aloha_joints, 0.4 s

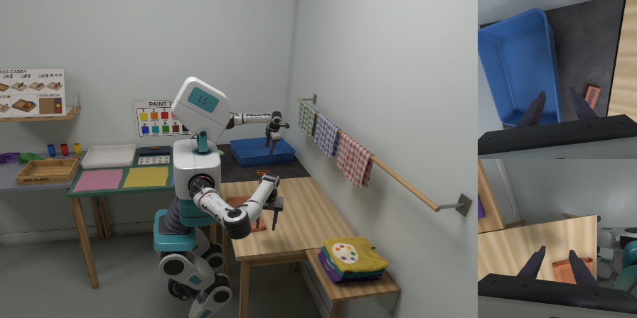R joints 124 73 -112 131 -72 85 -16, 328 -260 102, 2 13 -99, -95 30 3, 60. L joints 109 48 -105 64 85 -102 20, 543 480 140, -4 30 -95, 12 -94 -31, 60. Torso joints 243. Base. Camera -34 -1416 1024, 18 88 -44, 98 -18 2
[1.905, 0.839, -1.831, 1.118, 1.480, -1.778, 0.346, 0.47, 2.170, 1.279, -1.951, 2.293, -1.257, 1.492, -0.276, 0.47, 0.243, 0.000, 0.000, 0.000]

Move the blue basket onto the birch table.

[1.865, 0.817, -1.837, 1.022, 1.447, -1.724, 0.252, 0.47, 2.154, 1.307, -1.934, 2.286, -1.267, 1.501, -0.466, 0.47, 0.243, 0.000, 0.000, 0.000]
